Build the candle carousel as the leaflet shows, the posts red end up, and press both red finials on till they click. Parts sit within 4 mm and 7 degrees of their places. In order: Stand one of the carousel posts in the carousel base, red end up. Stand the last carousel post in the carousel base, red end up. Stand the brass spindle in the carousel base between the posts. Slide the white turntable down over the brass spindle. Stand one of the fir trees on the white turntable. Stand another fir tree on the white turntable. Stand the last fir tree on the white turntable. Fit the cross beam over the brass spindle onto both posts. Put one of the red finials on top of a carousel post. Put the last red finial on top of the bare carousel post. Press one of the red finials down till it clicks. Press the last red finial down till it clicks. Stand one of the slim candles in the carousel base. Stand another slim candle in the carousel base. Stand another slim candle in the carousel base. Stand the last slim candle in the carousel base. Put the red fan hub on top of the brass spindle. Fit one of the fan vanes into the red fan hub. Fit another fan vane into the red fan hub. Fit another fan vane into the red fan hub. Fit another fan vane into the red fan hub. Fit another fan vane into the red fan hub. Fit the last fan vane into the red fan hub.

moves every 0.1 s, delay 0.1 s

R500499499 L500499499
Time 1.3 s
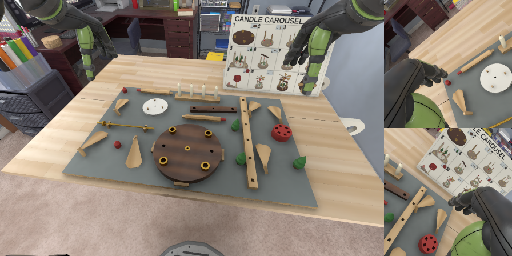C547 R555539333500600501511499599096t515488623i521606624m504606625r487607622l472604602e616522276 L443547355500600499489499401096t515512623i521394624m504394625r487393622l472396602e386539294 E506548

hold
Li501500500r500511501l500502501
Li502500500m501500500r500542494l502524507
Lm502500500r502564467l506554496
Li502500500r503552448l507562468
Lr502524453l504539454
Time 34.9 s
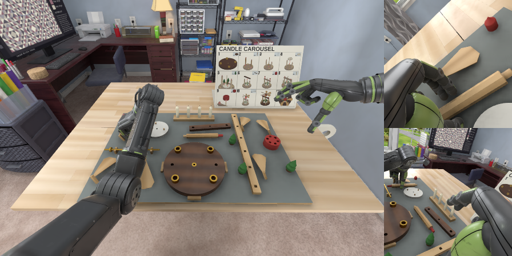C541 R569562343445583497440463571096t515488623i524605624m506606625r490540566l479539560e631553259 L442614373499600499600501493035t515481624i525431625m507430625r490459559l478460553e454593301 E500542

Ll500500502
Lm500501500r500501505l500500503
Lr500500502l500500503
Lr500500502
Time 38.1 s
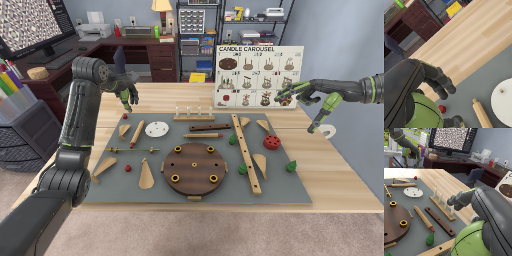C541 R569562343445583497440463571096t515488623i524605624m506606625r490540566l479539560e631553259 L442586385502600508488508401032t515477625i524430625m507430625r490460566l478461559e424588301 E500542

L499508493500519501500
L499508492499519501500
L499507492499518500500
L498507493500518500500
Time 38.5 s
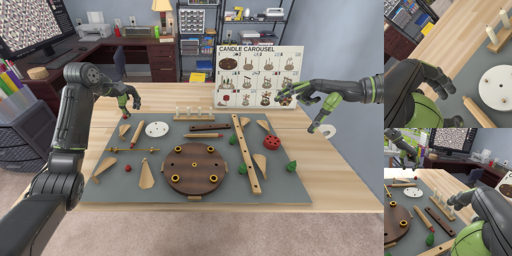C541 R570562343445583497440463571096t515488623i524605624m506606625r490540566l479539560e631553259 L442590382503600506460507409032t515477625i524430625m507430625r490460566l478461559e420589300 E500542

L498508493500519501500
L499508492499519501500
L499508492499518501500
L499507493499518501500
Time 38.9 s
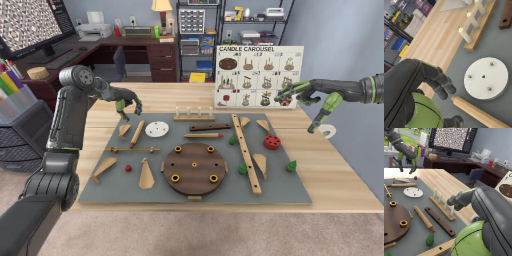C541 R570562343445583497440463571096t515488623i524605624m506606625r490540566l479539560e631553259 L442594379503600505436505424032t515477625i524430625m507430625r490460566l478461559e418588299 E500542

L500507493500519501500
L500507493500519500500
L499508492499518500500
L499507492499518501500
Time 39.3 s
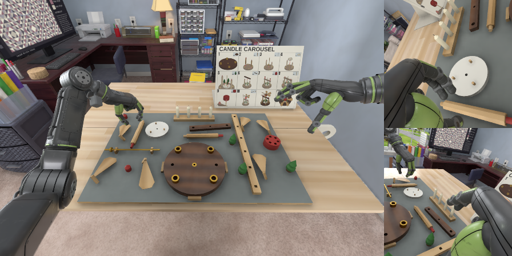C541 R570562343445583497440463571096t515488623i524605624m506606625r490540566l479539560e631553259 L442598377503600503417504445032t515477625i524430625m507430625r490460566l478461559e417587299 E500542

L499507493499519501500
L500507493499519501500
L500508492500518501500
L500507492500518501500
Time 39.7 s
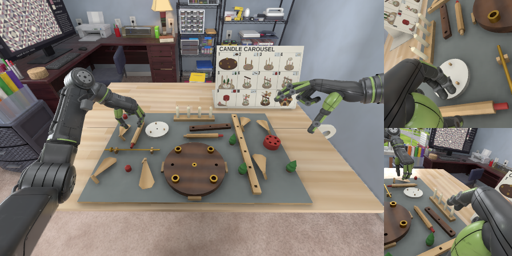C541 R570562343445583497440463571096t515488623i524605624m506606625r490540566l479539560e631553259 L442601374502600502404502471032t515477625i524430625m507430625r490460566l478461559e417583301 E500542

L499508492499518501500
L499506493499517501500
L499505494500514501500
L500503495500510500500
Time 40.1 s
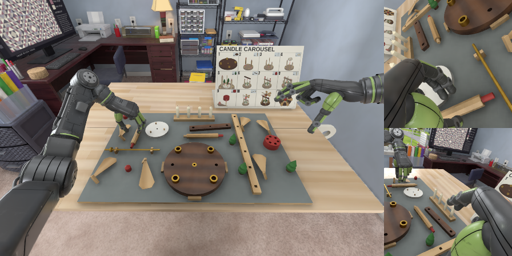C541 R570562343445583497440463571096t515488623i524605624m506606625r490540566l479539560e631553259 L442605371500600500400500497032t515477625i524430625m507430625r490460566l478461559e418580303 E500542

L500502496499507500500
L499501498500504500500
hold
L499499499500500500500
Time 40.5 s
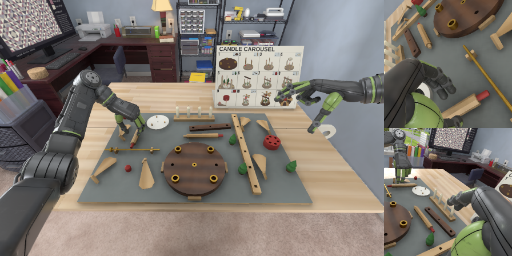C541 R570562343445583497440463571096t515488623i524605624m506606625r490540566l479539560e631553259 L442606370500600500400500506032t515477625i524430625m507430625r490460566l478461559e419578304 E500542

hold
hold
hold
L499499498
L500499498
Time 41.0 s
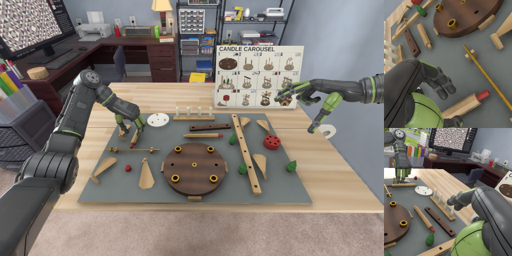C541 R570562343445583497440463571096t515488623i524605624m506606625r490540566l479539560e631553259 L442606370500600500400500506032t515477625i524430625m507430625r490460566l478461559e419578305 E500542

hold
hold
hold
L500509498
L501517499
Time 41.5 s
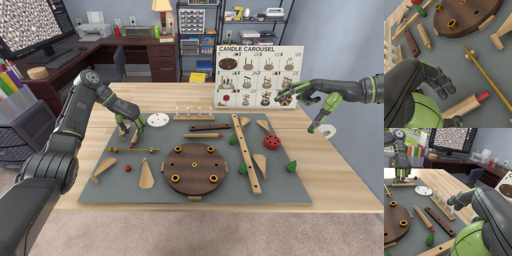C541 R570562343445583497440463571096t515488623i524605624m506606625r490540566l479539560e631553259 L443606370500600500400500506032t515477625i524430625m507430625r490460566l478461559e419578304 E500542

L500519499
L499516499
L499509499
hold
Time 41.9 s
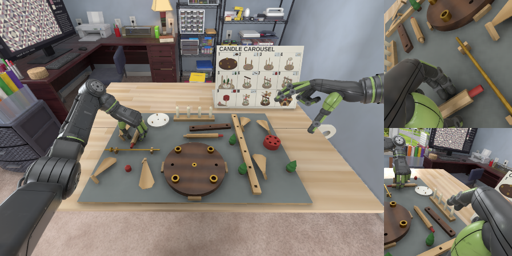C541 R570562343445583497440463571096t515488623i524605624m506606625r490540566l479539560e631553259 L443614370500600500400500506032t516477624i524430625m507430625r490460566l478461559e420581303 E500542

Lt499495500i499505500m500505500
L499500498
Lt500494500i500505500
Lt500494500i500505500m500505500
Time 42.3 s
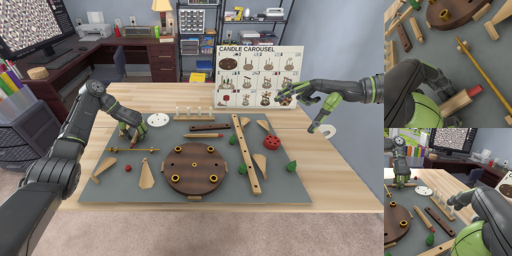C541 R570562343445583497440463571096t515488623i524605624m506606625r490540566l479539560e631553259 L443614370500600500400500506026t515475625i523434625m507434625r490460566l478461559e420582303 E500542

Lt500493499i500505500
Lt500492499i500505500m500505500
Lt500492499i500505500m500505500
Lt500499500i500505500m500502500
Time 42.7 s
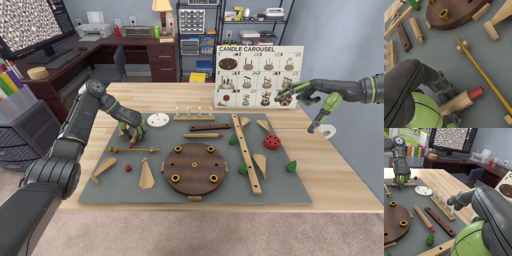C541 R570562343445583497440463571096t515488623i524605624m506606625r490540566l479539560e631553259 L443614370500600500400500506018t515472625i524439626m507439625r490460566l478461559e420582303 E500542

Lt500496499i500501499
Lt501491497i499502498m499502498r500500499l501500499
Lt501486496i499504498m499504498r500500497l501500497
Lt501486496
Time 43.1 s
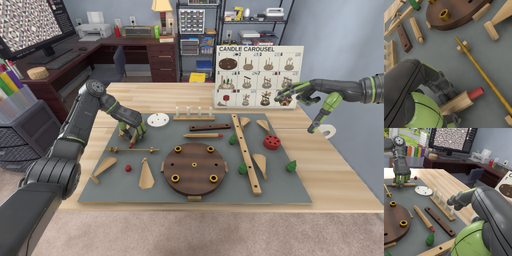C541 R570562343445583497440463571096t515488623i524605624m506606625r490540566l479539560e631553259 L443614370500600500400500506016t515471624i524440625m506440625r490460565l479461559e420582303 E500542

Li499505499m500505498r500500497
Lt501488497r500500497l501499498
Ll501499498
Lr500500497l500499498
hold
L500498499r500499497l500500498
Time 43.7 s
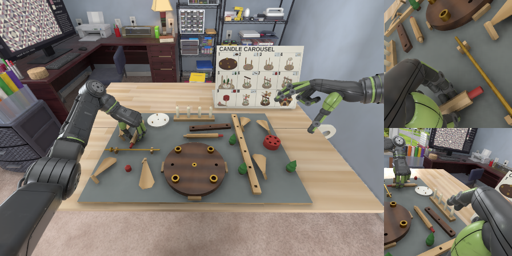C541 R570562343445583497440463571096t515488623i524605624m506606625r490540566l479539560e631553259 L443614370500600500400500506015t515470624i523440625m506440625r490460560l479460554e420582303 E500542

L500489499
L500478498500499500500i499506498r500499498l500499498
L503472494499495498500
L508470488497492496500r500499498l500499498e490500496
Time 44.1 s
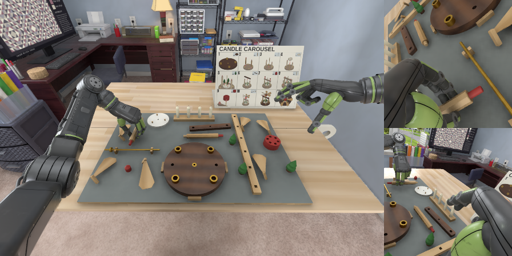C541 R570562343445583497440463571096t515488623i524605624m506606625r490540566l479539560e631553259 L443608369500600500400500504015t515470624i523440625m506440625r490459558l479459552e419580303 E500542

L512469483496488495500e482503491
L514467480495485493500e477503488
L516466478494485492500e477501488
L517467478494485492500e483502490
